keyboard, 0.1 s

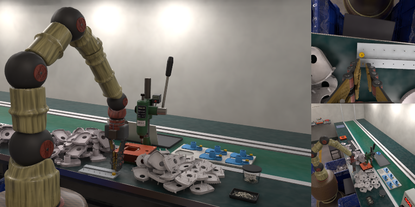R -149 558 1424, 0 100 -1, -95 0 30, 13. Base. Camera 596, 1 20 98, 100 -3 0

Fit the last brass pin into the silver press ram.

> x13
